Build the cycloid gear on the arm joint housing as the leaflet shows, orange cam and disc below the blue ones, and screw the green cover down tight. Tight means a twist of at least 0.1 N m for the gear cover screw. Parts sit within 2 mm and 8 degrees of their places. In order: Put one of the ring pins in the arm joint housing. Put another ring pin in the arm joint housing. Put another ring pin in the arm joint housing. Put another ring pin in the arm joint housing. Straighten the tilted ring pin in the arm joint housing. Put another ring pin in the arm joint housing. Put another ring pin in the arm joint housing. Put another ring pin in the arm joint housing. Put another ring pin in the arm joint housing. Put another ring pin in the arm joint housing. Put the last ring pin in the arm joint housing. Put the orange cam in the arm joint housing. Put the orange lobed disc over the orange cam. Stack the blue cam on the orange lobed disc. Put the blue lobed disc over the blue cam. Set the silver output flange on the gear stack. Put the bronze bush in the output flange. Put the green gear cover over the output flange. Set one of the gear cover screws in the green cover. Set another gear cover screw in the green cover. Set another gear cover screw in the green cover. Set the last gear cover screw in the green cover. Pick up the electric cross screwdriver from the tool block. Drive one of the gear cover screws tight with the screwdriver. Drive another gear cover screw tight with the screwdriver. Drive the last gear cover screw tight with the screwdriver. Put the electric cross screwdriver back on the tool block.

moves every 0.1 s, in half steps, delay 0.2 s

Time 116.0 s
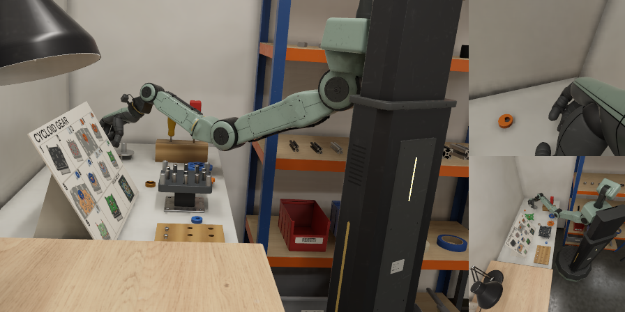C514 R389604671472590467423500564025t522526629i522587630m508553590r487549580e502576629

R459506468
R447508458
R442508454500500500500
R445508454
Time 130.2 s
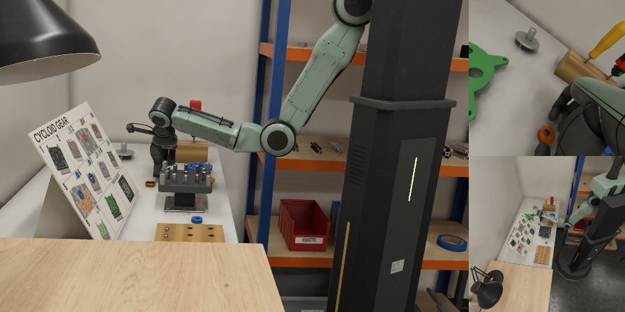C514 R446614628499600499497501600025t522525629i522587630m508553589r487548579e537566587

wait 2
Ri499501501
Rt500502500i500499501
R502502501t500505500i500496501
Rt500505500i501495501
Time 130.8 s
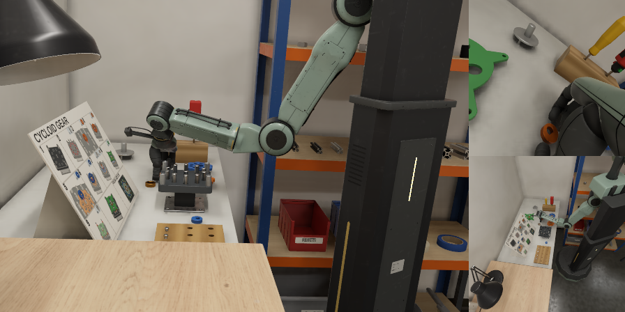C514 R446616628500600500499500600025t522525629i522586630m508553589r487548579e536565587

Rt500504500i501495500
Ri501495500
Rt500502500i500495500
Rt500502500i500495501
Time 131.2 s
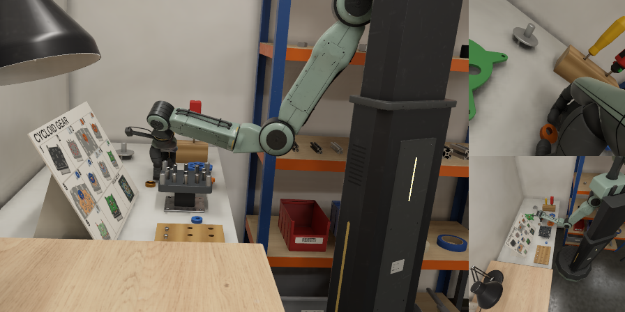C514 R446616628500600500499500600017t522531629i523581630m508553589r487548579e536566587

Rt500503500i500496501
Rt500499499i500500501
Rt500501499i500498499m500500498r500500499
R501500498t500502498m500499496r500500496
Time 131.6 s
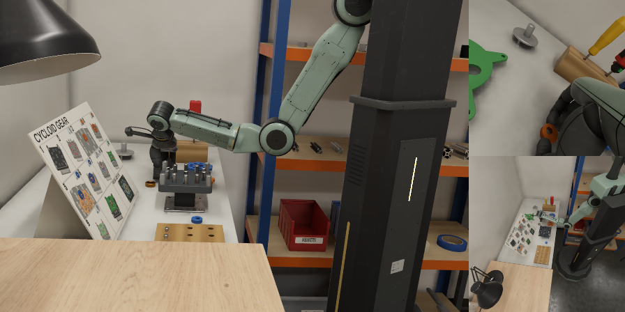C514 R446616628499600500499500600013t522533629i523577631m508553589r487548579e536566587

R501486498t500504499i500496499
R501470496500498500500m500500496r500500496
R507460485500492500500t500502500i500497499m500500496r500500497
R514458473500484500500t500501500r500501497
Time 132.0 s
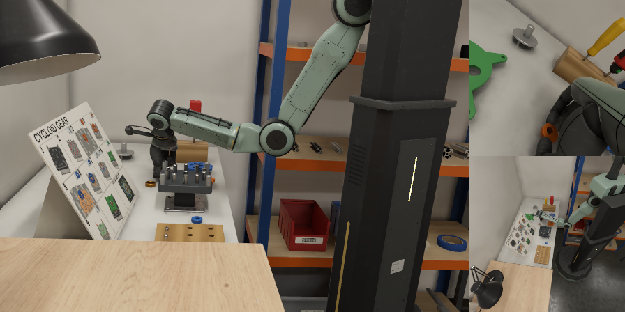C514 R446614627500600500499500600012t522533628i523576631m508552586r487549576e536566587

R517464465500476500500m500501498
R517474462500468500500
R515480468500464500500t500501499
R512482471498464499500t500502499m500500499
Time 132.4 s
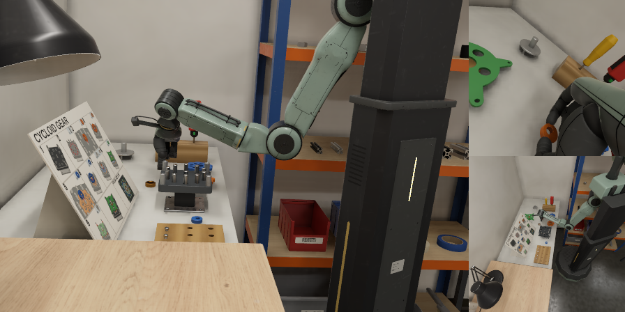C514 R449605621499600500484500599012t523534629i523577631m508553582r487549572e541568585

R512484471498464499500i501496498r500501499
R514484473500464500500m500500498r500501498
R514484473500466500500m500500498
R512484471499466502500m500500498
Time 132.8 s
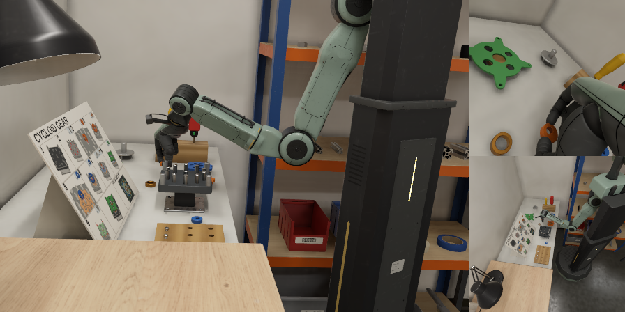C514 R452601615500600500457500590012t523534629i523576631m508553581r487550572e550571584

R514484473499464502500r500500499
R514484473500464500500
R514484473498466499500
R512484471498466499500
